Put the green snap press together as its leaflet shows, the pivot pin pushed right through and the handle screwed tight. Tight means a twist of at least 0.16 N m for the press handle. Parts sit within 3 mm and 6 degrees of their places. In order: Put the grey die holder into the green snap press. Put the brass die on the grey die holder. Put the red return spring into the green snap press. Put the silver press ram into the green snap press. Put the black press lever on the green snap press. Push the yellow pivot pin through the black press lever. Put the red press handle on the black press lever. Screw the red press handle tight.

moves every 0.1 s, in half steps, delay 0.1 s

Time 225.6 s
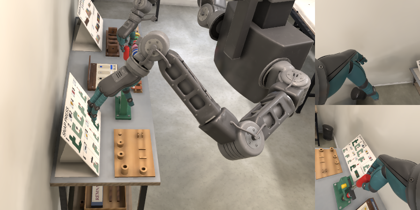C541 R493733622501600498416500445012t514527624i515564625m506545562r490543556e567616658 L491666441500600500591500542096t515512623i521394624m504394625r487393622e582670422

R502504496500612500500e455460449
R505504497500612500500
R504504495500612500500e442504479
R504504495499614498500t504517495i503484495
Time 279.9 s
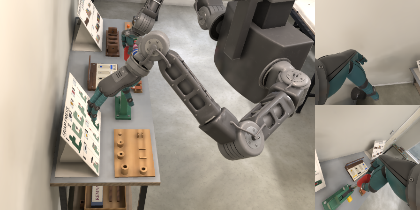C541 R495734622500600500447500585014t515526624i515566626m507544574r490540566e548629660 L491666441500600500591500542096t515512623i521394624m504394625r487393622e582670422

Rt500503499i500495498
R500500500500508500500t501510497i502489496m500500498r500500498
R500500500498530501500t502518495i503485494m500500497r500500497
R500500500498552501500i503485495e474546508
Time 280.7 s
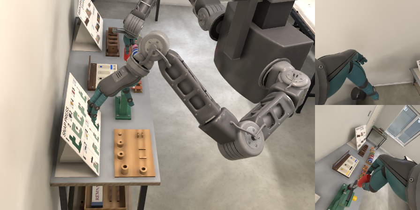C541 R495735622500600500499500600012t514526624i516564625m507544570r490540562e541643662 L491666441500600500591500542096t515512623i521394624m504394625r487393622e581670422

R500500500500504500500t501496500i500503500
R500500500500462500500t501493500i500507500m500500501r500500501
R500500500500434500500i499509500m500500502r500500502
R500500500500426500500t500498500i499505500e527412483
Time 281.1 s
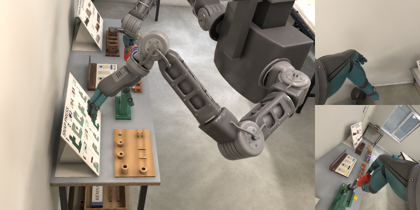C541 R495735622500600500488500599022t515520624i516571625m507544572r490540564e542642663 L491666441500600500591500542096t515512623i521394624m504394625r487393622e581670422

R501498502502432499500
R501498502502444499500t500505500i499496500m499500501r500500501
R502500499500464500500i500496500
R500500500498482501500i500496500
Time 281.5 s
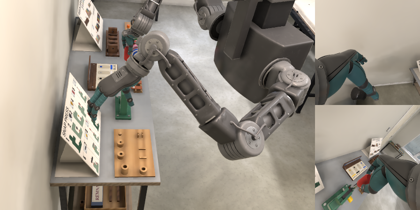C541 R495735623500600501451500587021t515522624i515572625m506544574r490540566e546631660 L491666441500600500591500542096t515512623i521394624m504394625r487393622e582670422

Rt500503500i500496500
Ri500496500
R500500500500500500500t500503500i500496500
Ri500496500
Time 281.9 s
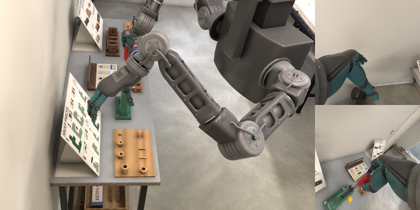C541 R495735622500600500447500585015t515525624i515567625m506543574r490540566e548629660 L491666441500600500591500542096t515512623i521394624m504394625r487393622e582670422

Rt500498500i500496500
R500500500500508500500t500501500i500498500
R500500500500530500500t501508499i501493498m500500499r500500499
R500500500500552500500t502515497i502487496m500500497r500500497
R501500497500570500500t502517496i502484495e466574514
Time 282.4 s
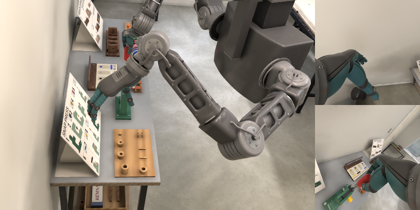C541 R495734623500600500455500589014t515525624i515565625m506543574r490540566e547631660 L491666441500600500591500542096t515512623i521394624m504394625r487393622e582670422

R501500497500578500500t501510498i501490497m500500499r500500499
R499500498502572499500t501501500i500498500m500500501r500500502
R500500500502550499500t501497500i500502500m500500502e482554505
R502502499500504500500t501495500i500504500
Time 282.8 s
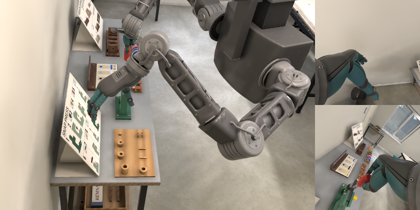C541 R495734622500600500510500600013t513526624i516565625m506544572r490540564e539650663 L491666441500600500591500542096t515512623i521394624m504394625r487393622e581670422

R500500500500462500500t501492500i500508500
R500500500500434500500t501495500i500509500m500500501e520424486
R500500500500426500500t500499500i499505500
R501500502499432498500t500501500i499501500r500500501
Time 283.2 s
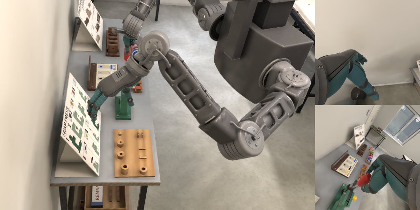C541 R495735622500600501480499598024t515519624i516574625m506544574r490540565e543637661 L491666441500600500591500542096t515512623i521394624m504394625r487393622e582670422

R501498502499446498500t500506500i499495500
R500498500500464500500i500495500
R500500500500482500500i500494500
R502500499500494500500t500504500i500494500
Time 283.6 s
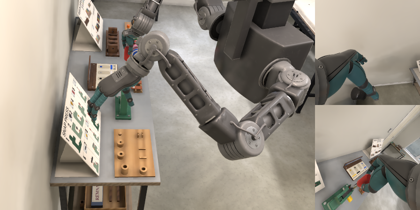C541 R495735622501600500448500586018t515525624i515571626m506544574r490540566e547629660 L491666441500600500591500542096t515512623i521394624m504394625r487393622e582670422

Rt500503500i500494500
R500500500t500503500i500494500
R498500501500500500500t500501500i500497499
Rt500507498i501491497m500500499r500500498
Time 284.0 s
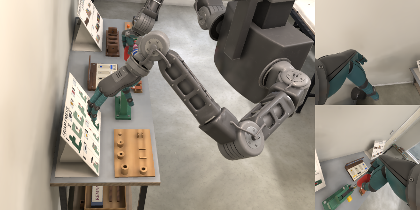C541 R495734622501600500447500585014t515526625i515566626m506544574r490540566e548629660 L491666441500600500591500542096t515512623i521394624m504394625r487393622e581670422

Rt501514496i502486495m500500497r500500497
R500500500500508500500t502518495i503484495
R500500500500528500500i503484495m500500497r500500497e483522504
R499500498500552500500m500500497r500500497
R499500498498570501500m500500497
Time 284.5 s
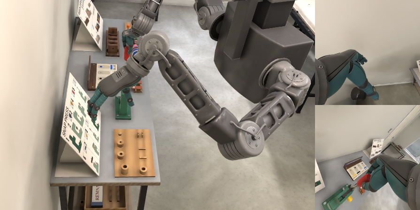C541 R495735622501600500459500591012t515528624i516565625m506544571r490540563e544634661 L491666441500600500591500542096t515512623i521394624m504394625r487393622e582670422

R499500498498578501500t502511497i501489497m500500499
R498500501500572500500t500502499i500497499m500500501r500500501e475584513
R498500501502550499500t500498500i500502500m500500502r500500502
R500500500502504499500t500497500i500504500
